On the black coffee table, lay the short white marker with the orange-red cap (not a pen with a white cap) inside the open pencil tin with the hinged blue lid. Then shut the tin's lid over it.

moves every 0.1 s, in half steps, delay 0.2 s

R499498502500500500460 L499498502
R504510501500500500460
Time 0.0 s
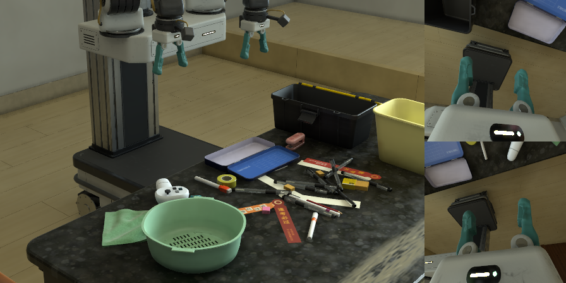C523 R475626661500600500433500426072e447537725 L529636728500600500433500426072e506538788

R510528497500500500460
R520556490
R528580486500500500460
R533600482498500499478
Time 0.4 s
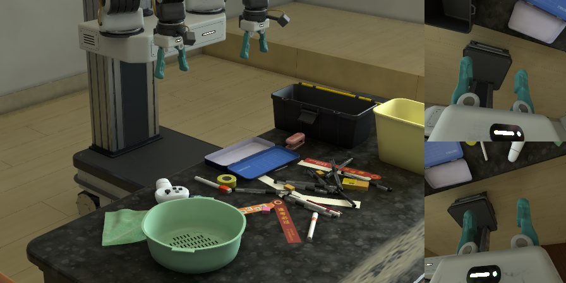C523 R476631660500600500433500426048e449539721 L529636728500600500433500426072e506538788

R536610482
R537614480
R539614482498502499500
R537614480
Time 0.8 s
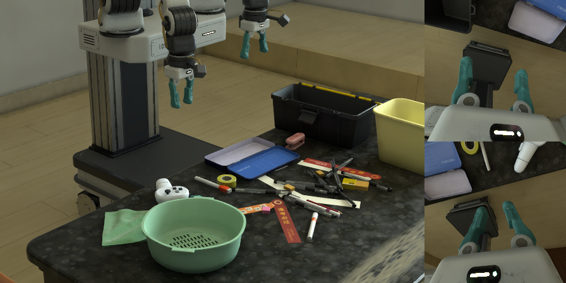C523 R483652656500600501433500426026e456549709 L529636728500600500433500426072e506538788

R537612480
R536604482
R532592484
R523568490
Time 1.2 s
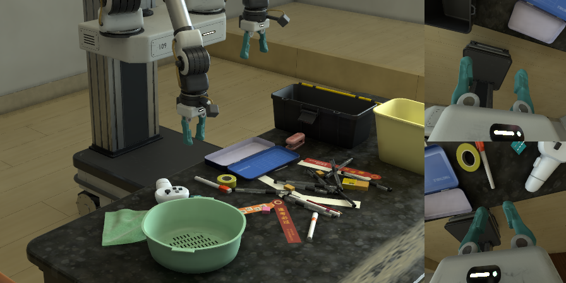C523 R491674652500600501433501426026e464565699 L529636728500600500433500426072e506538788

R515544494
R508522496
hold
hold
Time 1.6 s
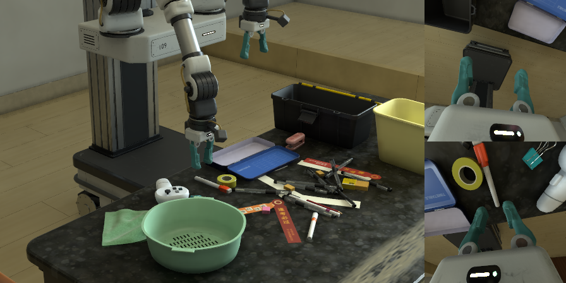C523 R494684651500600501433501426026e467574696 L529636728500600500433500426072e506538788

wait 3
R502496501
R502494501
hold
hold
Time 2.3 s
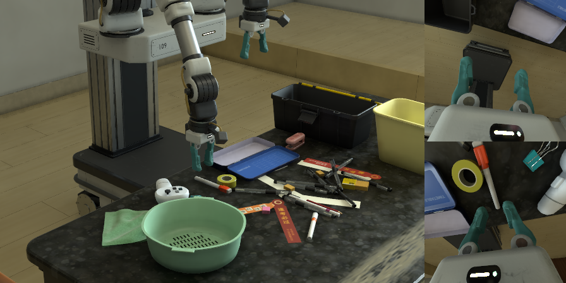C523 R494685650500600500433500426026e467575696 L529636728500600500433500426072e506538788

R499498502
hold
R499502502
R499516502
R499532502
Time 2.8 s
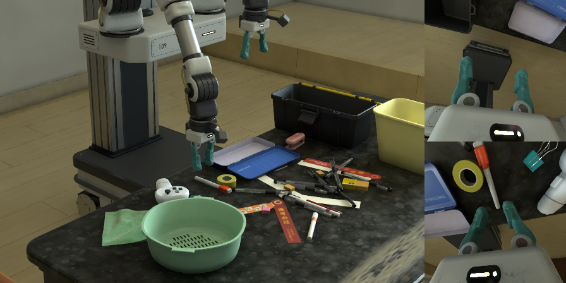C523 R494685650500600500433500426026e467575696 L529636728500600500433500426072e506538788

R500544503
R500544503
R500536503499502502500
R500522500
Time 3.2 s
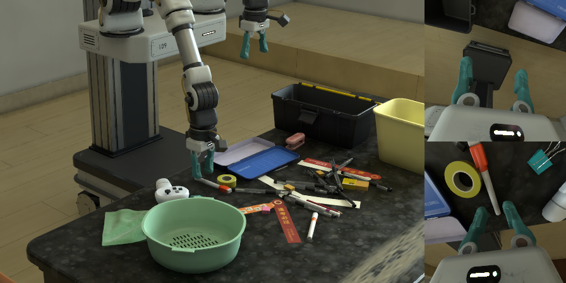C523 R494693651500600500433500426026e468581695 L529636728500600500433500426072e506538788

R502510501
R500502500498500499474
L502500501
hold
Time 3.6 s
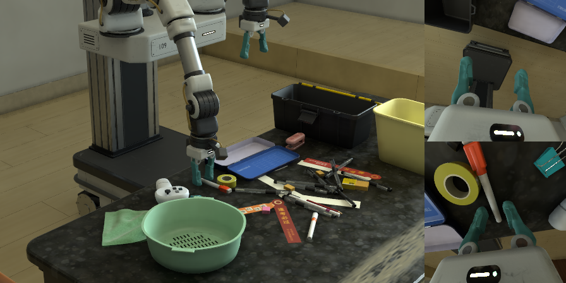C523 R494695651500600500432500427026e469583694 L529636728500600500433500426072e506538788

hold
hold
R499500502
hold
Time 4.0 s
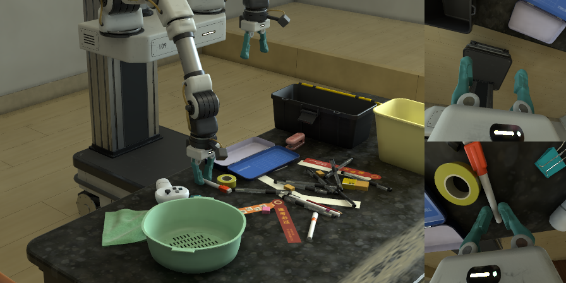C523 R494696651500600500432500427009e469583694 L529636728500600500433500426072e506538788

hold
R499474502
R502450504
R506436512500496500500
R512446524500490500500
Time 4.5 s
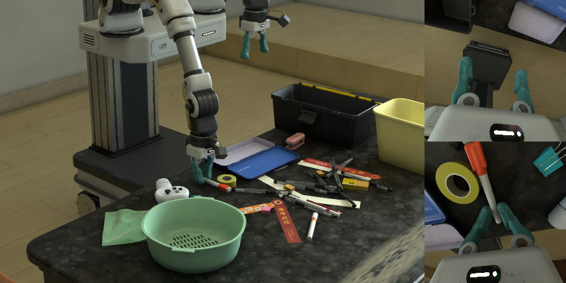C523 R494692651500600499432500427009e469580695 L529636728500600500433500426072e506538788

R512464524502478501500
R512480521502466501500
R510492520502460501500
R512496521500458500500
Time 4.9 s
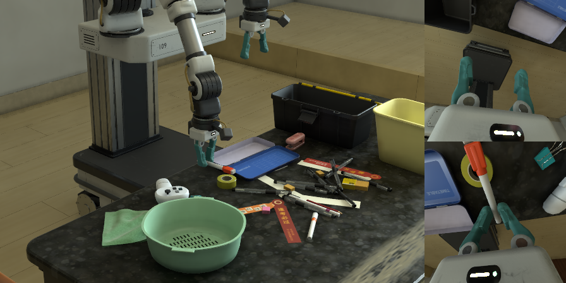C523 R496684654500600500439500420009e468573698 L529636728500600500433500426072e506538788

R512498524500458500500
R514498528500458500500
R516498532500458500500
R517498530500458500500
